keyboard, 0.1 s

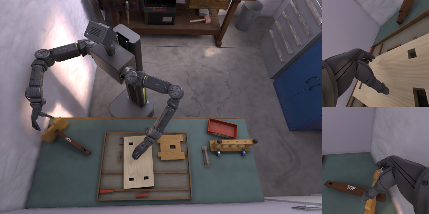R -668 1053 369, 40 86 -31, -60 0 -80, 81, tips 13 -11 103, 18 89 104, 4 89 105, -11 90 102, -24 88 86. L -94 1218 230, -13 96 -25, 76 26 59, 81, tips 12 11 103, 18 -89 104, 3 -90 105, -11 -90 103, -23 -86 87. Base. Camera 1306, 4 90 43, 100 -5 0

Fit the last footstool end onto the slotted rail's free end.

L> d26 f2 s1 i1 q6 l1
